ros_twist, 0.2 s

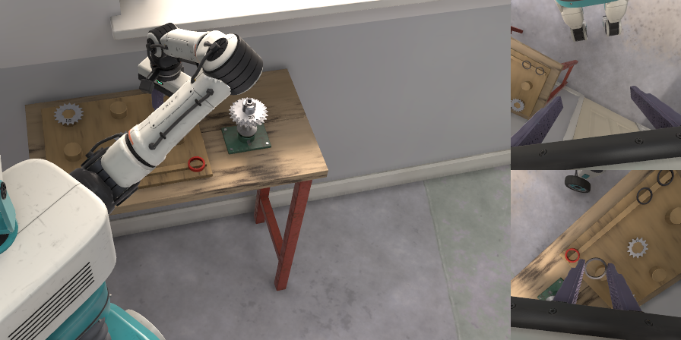R 195 -550 175, 1 1 -100, 100 7 1, 41. L 371 -37 394, 0 0 -100, 0 100 0, 128. Camera -546 211 1403, 32 -51 -80, -79 -61 7

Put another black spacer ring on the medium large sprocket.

right_twist: {linear: {x: -0.101, y: -0.205, z: 0.034}, angular: {x: 0.02, y: 0.01, z: 0.03}}
right_gripper: {position: 0.029}
left_twist: {linear: {x: 0.000, y: 0.000, z: 0.000}, angular: {x: 0.00, y: 0.00, z: 0.00}}
left_gripper: {position: 0.128}
